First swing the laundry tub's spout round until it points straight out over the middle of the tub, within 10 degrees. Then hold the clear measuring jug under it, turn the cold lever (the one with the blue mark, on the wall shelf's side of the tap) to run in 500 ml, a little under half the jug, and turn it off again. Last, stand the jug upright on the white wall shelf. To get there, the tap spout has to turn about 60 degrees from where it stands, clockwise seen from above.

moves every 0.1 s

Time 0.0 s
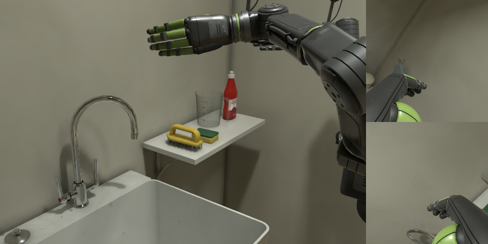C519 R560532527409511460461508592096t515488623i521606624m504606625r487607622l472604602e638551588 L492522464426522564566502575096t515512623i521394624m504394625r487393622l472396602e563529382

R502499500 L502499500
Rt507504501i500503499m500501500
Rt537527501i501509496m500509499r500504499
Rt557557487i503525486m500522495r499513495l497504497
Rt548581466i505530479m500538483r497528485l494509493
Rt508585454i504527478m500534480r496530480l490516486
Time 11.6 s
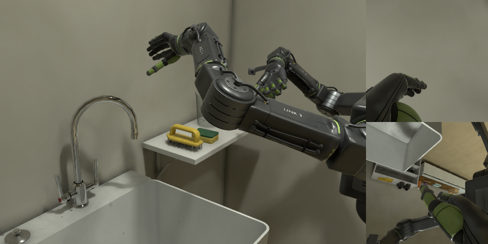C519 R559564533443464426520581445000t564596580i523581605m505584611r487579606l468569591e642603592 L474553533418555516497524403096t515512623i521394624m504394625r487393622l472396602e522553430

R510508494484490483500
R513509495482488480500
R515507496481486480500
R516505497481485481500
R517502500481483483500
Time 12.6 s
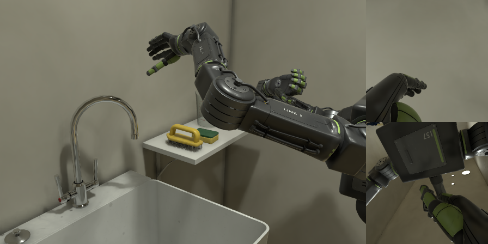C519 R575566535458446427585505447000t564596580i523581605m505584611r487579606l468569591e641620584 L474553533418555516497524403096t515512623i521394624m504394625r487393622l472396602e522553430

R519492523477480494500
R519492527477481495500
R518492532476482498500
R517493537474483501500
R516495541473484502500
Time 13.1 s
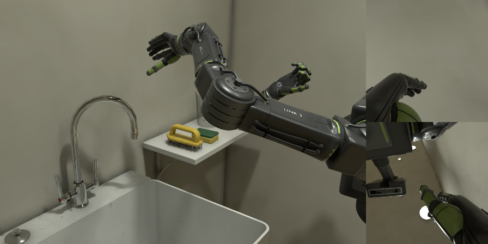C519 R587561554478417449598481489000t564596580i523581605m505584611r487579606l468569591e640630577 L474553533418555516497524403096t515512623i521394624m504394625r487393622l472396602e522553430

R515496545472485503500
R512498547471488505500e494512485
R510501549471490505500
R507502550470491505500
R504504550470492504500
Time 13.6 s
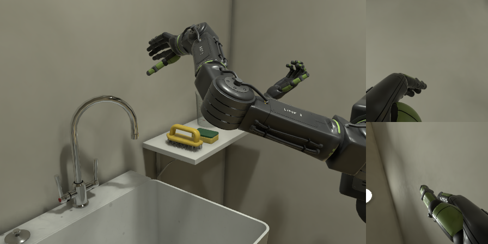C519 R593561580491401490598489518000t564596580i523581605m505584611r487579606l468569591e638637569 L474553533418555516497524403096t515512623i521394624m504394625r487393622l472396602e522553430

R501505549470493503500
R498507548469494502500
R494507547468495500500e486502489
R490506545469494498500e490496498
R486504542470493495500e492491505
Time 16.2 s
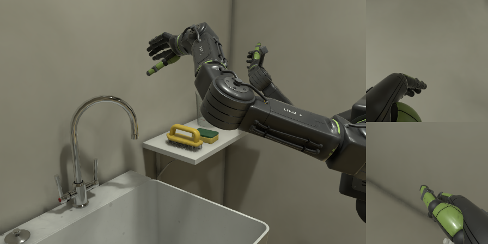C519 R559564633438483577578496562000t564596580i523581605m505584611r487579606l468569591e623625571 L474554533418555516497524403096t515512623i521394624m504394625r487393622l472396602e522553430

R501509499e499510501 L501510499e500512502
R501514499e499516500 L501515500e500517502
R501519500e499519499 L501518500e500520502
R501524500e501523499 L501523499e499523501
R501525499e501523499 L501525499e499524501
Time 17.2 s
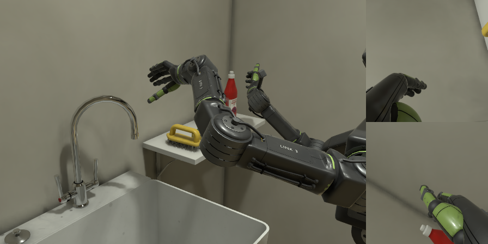C519 R560586633438483577578496562000t564596580i523581605m505584611r487579606l468569591e624646571 L474576533418555516497524403096t515512623i521394624m504394625r487393622l472396602e522574430

R501520499e500520500 L501520500e500521502
R501519500e499520500 L501518500e500521502
R501520500e499520500 L501519500e500522502
R501520500e499520500 L501519499e500521501
R501519500e499520500 L501519499e500520501
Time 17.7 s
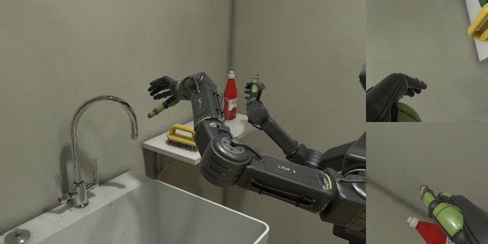C519 R560598633438483577578496562000t564596580i523581605m505584611r487579606l468569591e624658571 L474587533418555516497524403096t515512623i521394624m504394625r487393622l472396602e522586430

R501518499e499520500 L501518500e500520501
R501519499e500520500 L501520500e500521502
R501519500e500520500 L502519500e500521501
R501519500e500520500 L502519499e500521501
R501516500e499519500 L501516499e500519502
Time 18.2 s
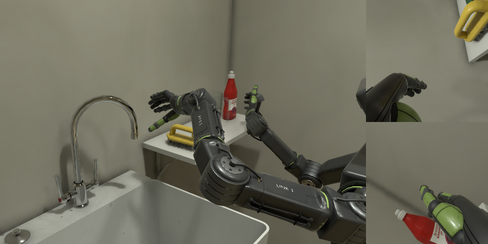C519 R559609633438483577578496562000t564596580i523581605m505584611r487579606l468569591e624669571 L474599533418555516497524403096t515512623i521394624m504394625r487393622l472396602e522597430

R501512499e497516501 L501512499e501517502
R501506499 L501506500
hold
R502499500
hold
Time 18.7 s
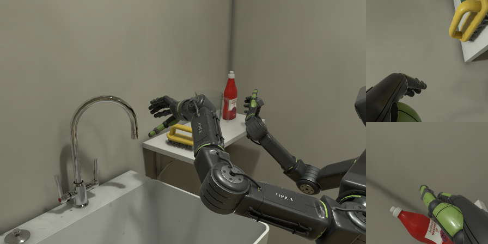C519 R560612633438483577578496562000t564596580i523581605m505584611r487579606l468569591e623673571 L474602533418555516497525403096t515512623i521394624m504394625r487393622l472396602e522602430

hold
hold
R497502502 L499500499t500491501i500509501m500509500r500510500l500507504
R492504505 L497502499t500489501i500512501m500512500r500512500l500509505
R485507508 L492505498t500486501i500513500m500512500r500512500l501509504
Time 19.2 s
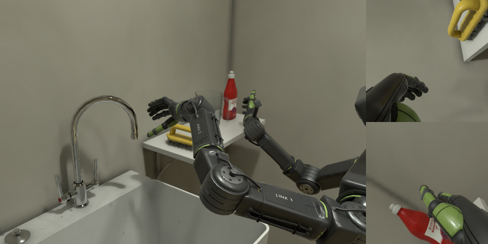C519 R557614634438483577578496562000t564596580i523581605m505584611r487579606l468569591e622673571 L473603533418555516497524403083t515502624i521405625m504404625r488404622l472403606e522602430

R480509511 L487507498t500488500i500511500m500512500r500512500l501510504
R480507511e491488503 L484509498t500488500i500512500m500512500r500512500l500508502
R482504510e494484508 L484510498500499500500t500495500i500505500m500511500r500510500l500509501
R484502509e492484506 L485509499t500496500i500505500m500505500r500505500
R485500508 L486508500t500496500m500503500r500503500l500503500
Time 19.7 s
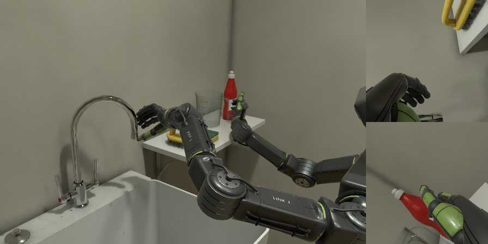C519 R546617640438483577578496562000t564596580i523581605m505584611r487579606l468569591e618666573 L463609532418555515498524403056t515490625i521418625m504418625r488418622l473416609e521606430

R484499507 L487508500r500501500
R484499506 L489507499t500494500i500503500m500503500
R487499505 L493504498t499500500i500501500m500501500
R491499504 L498501497t500501500
R496499502 L501499498i500499500m500499500
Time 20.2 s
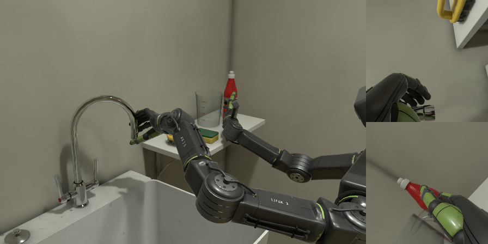C519 R538617643438483577578496562000t564596579i523581605m505584611r487579606l468569591e612660571 L459612531418555515498524403051t515487624i521420625m504420625r488419622l473417609e520608431

hold
hold
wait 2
R501499500500501500500
R501499501
Rt501500500
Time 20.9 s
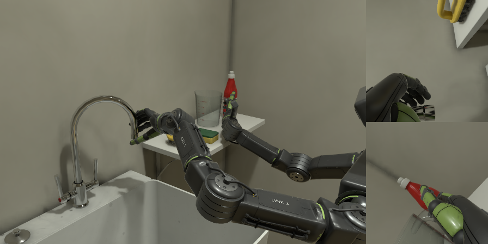C519 R538617644439483577579496562000t565596580i523581605m505584611r487579606l468569591e611659571 L459612531418555515498524403052t515487624i521420625m504420625r488419622l473417609e520608431

hold
hold
Ri500487493m500486492r501486492l502489493 L501498497
Rt499500500 L502498491
Ri499488492m500486491r501488491l501490493 L504499482501501500500
Ri499490491m500489490r500490490l501492492 L506499476
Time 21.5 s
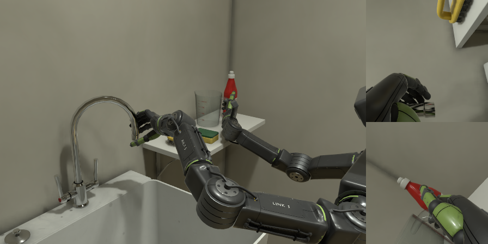C519 R538617644439483577579496562000t564596579i522566596m505567601r488563596l470556583e611659571 L460612526418555517497525403052t515487624i521420625m504420625r488419622l473416609e520609426

R501499499i500491490m500490490r500491490l501493491 L505499471501502500500
Ri500493490m500492489r500492489l500495491 L504499468501502500500l499501500
Ri500494490m500493489r500494489l500496491 L502499467l499502500
Ri500494490m500493488r501494489l500496491 L500499468501502499500e506503472
Ri500494489m500493488r500493489l500496491 L497499469
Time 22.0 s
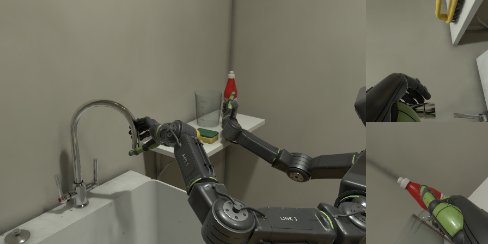C519 R538617644439483577579496562000t564596579i522554579m505554582r488551577l471547567e611659571 L461612509418554520493526404052t515487624i521420625m504420625r488419622l473417609e523612410

Ri500494489m500494488r500494488l500496491 L495499469501502500500
Ri500497495m500497495r500498495l500499497 L493499470501502500500
Ri501500500m501500500r500501500 L491499470501502499500
Ri500500499m500500499r500500499 L490498473l499500501
Rr500500499 L490498476501501500500
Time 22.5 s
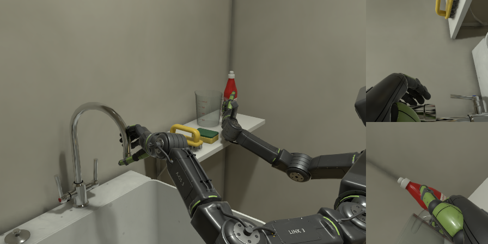C519 R538617644439483577579496562000t564596579i523550572m505550574r488548570l471545562e611659571 L457612494419554524491528404052t515487624i521420625m504420625r488419622l472417609e526616398

Rr500500498 L493499483501501500500
Ri500500498m500500497r500500498l500500499 L495499490l500501500
Ri500500498 L498499496
Ri500500497m500500497r500500497
Ri500500497m500500497r500500497l500500499 L502498502500501500500
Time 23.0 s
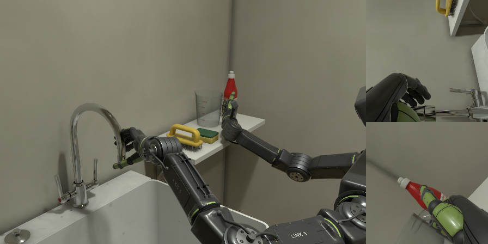C519 R538617644439483577579496562000t564596579i522549570m505550569r488547566l471545562e611659571 L454612489420554525490529405052t515487624i521420625m504420625r488419622l472418610e527617396

Ri500500497m500500497r500500497 L503496504
Ri500500497m500500497r500500497l500500499 L511491502
Ri500500497m500500497l500500499 L520485499
Ri500500497m500500497r500500497l500500499 L525483497
Rm500500497l500500499 L524484497l500499500
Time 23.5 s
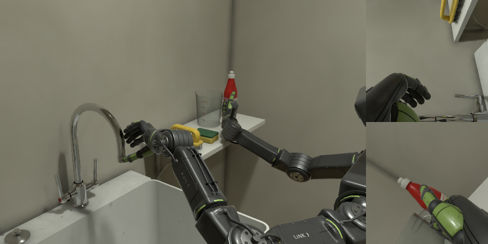C519 R538617644439482577579496562000t565596579i522549568m505549566r488547563l471545560e611659571 L462606489420554526489529405052t515487624i521420625m504420625r488419622l472418610e528616394

Ri500500497m500500497r500500497l500500499 L518488498
Rm500500497l500500499 L511492499
Ri500500497m500500497l500500499
Rm500500497r500500497l500500499 L502498501
Rl500500499
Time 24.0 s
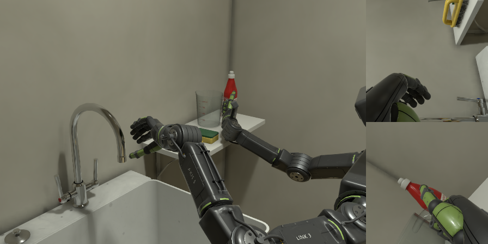C519 R538617644439482577579496562000t565596579i522549567m505549565r488546561l471545559e611659571 L465604488420554526489529405052t515487624i521420625m504420625r488419622l472417609e529615393

Ri501500497m500500497l500500499
Rl500500499
Rr500500497l500500499
Ri500500497m500501497l500500499
Rl500500499 L502498501
Ri500500497l500500499
Rl500500499
Ri500500497m500501497
Rl500500499 L502499500
R502500500
R503497499499500499500i500500497
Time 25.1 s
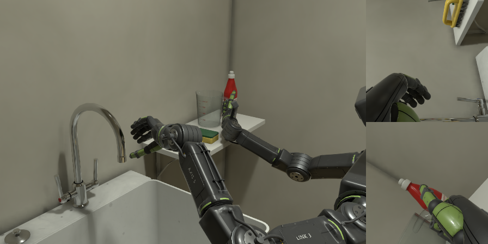C519 R538616643439481577579496562000t565596579i523548566m505548564r488546560l471545557e611659571 L466603489420554526489529405052t515487624i521420625m504420625r488419622l472417609e529615393

R504491499500500499500l500500499
R505485498501500500500m500501497r500501497
R508480496502500501500l500500499
R511479495503500501500m500501497
R514480494503500502500r499501498l500500499
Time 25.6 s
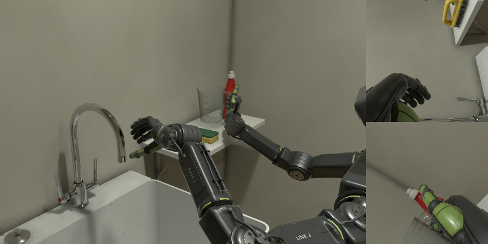C519 R541608642439478576579495562000t565596579i522547566m505548563r488546558l471545555e612658572 L466604489420554526489529405052t515487624i521420625m504420625r488419622l472417609e529615393

R519481493503500502500e510504507
R521482492503500502500m500501497l500500499e512505509 Le500496499
R520484492503500502500r500501498
R517487493l500500499
R512492496501500501500i500500497
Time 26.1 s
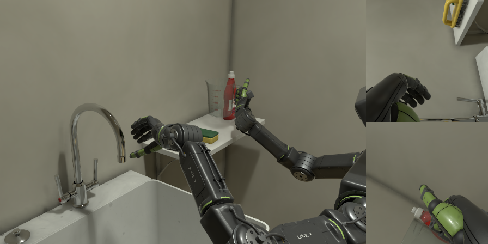C519 R551600638439473575579494561000t565596579i522547566m505548563r487545558l471544554e617661575 L466603489420554526489529405052t515487624i521420625m504420625r488419622l472417609e530615393

R506495498
Rr500501497l500500499
R502498500i501500496
hold
Rm500501497l500500499
hold
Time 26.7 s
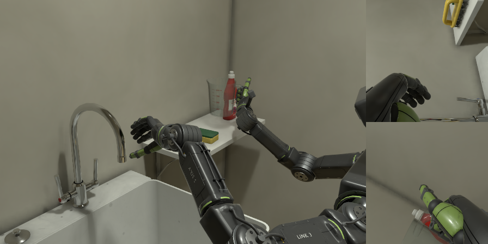C519 R552599637440473575579494561000t565596579i523546565m505548562r487545557l471544553e618661576 L466604489420554526489529405052t515487624i521420625m504420625r488419622l472417609e530615393

R502499499 Lt500495500i500505500m500505500r500505500l500504500
R504499495501499500500 L502498501
R506499490501498500500i500501496 L503498502t500495500i500505500m500505500r500505500l500504500
R511500481500496501500l500500499 L506497503t500496500i500504500m500504500r500504500l500504500
R516502471499494501500 L507497505i500502500m500501500l500505500
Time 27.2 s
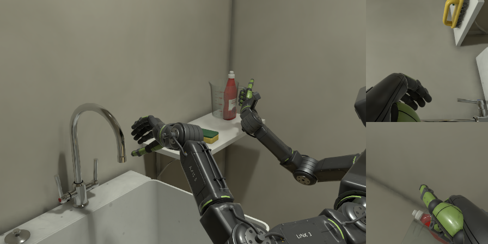C519 R555600630436472572576494565000t565596579i522546565m505548562r487545557l471544553e620665575 L467603490420554526489529405039t515481625i521427625m504427625r488426622l472423609e530614393

R520502462500492500500e516520498 L509496507t501487498i500507499m500504499r500502500l500503500
R522502457500491500500e517520498 L510496509t500496499i500503499m500502499
R522503454500491501500m500501497e514520495 L512496511t499501500i500499500m500501500
R519504453500490501500 L513497512t499505501m500499501
R513504451500489500500 L515496513
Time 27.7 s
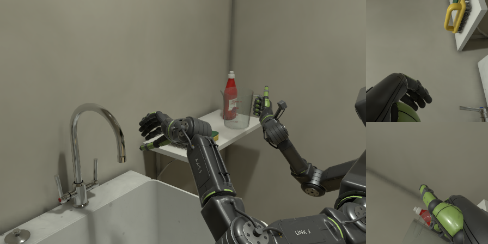C519 R564602608426472561565494576000t565596579i522546565m505547562r487545557l471544553e628676573 L471602495420554526489529405034t515477624i521428625m504428625r488427622l472425609e529613395

R506505450500488500500 L516495515
R498507451501487500500 L515495517500499499500
R489509452501487500500r500501497 L512495518501497499500
R481510455500486501500e494503492 L507496518502496499500
R476511458500486501500e495497499 L503498517503495498500
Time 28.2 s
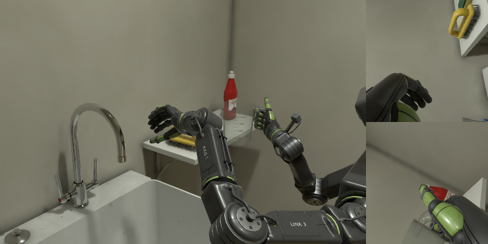C519 R559607578412472539542494591000t565596579i522546565m505547562r487545557l471544553e626682566 L477600505420555523494531405036t515478624i521428625m504428626r488427622l472425609e526609402

R473510460500486500500e492499494 L498500516504494498500
R470511461500486500500e489503487 L495500514504493498500
R468511463500486500500e490503486 L493501511504493498500
R467511464500486499500e490502487 L491501510504493498500
R466511466500485499500 L489500509504493498500
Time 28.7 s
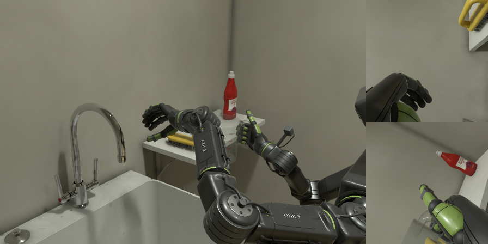C519 R540614556405473514517494598000t565596579i522546565m505547562r487545557l471544553e621683560 L473601511420557517508538408036t515478624i521428625m504428626r488427622l472425609e524607410

R465512468500485499500 L489501509503493498500
R464512469500486499500 L489501509503493498500
R463512470499486499500 L489501509504493498500
R462512471499486498500 L489501508504493498500
R461512471500486498500e487492494 L489501508504493498500
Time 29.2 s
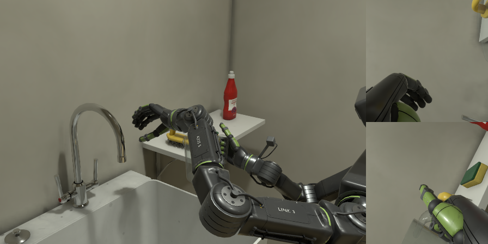C519 R518621538404475489490495599000t565596579i522546565m505547562r487545557l471544553e615682553 L465603515421560510522544413036t515478624i521428625m504428626r488427622l472425609e522607418

R462512472500487498500e486489497 L489501508504493498500e499497514
R464512474500488498500e485482503 L489501509504493498500
R468511478500490497500m500501497e484475509 L489500509504493498500
R471510482500492497500e484473510 L488501509504493498500
R472511483500493497500e484473507 L488501508504493498500
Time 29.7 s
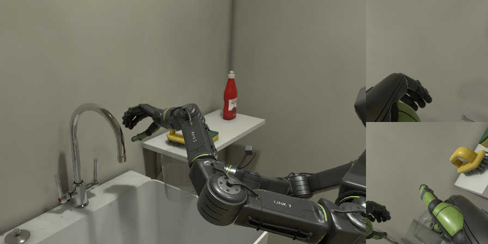C519 R499629524407479470471496595000t565596579i522546565m505547562r487545557l471544553e606672554 L458604520423563504536549420036t515478624i521428625m504428626r488427622l472425609e521606427

R473511483500493497500e484472503 L489501508503493498500
R473511483501494497500e483471499 L489501508503493498500
R472511484501495496500e483471496 L489501509504493498500
R472511485500495496500e483472492 L489501509504493498500
R472511485500495496500e483472488 L489501508504493498500
